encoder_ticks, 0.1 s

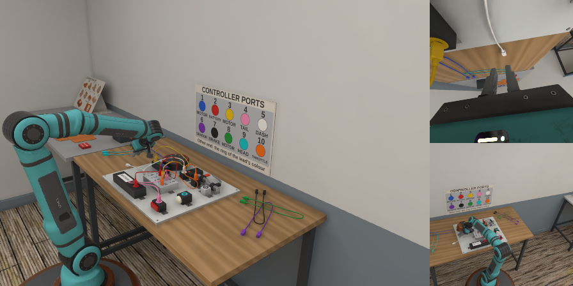R joints 0 -17 124 46 76 -101, 480 153 93, 4 70 -72, -100 5 -1, 19. Base. Camera -463 -1189 725, 72 61 -33, 66 -75 3
2053,1857,3458,2571,2911,900,19,0,0,2048

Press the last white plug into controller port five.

2039,1891,3480,2607,2930,810,19,0,0,2048
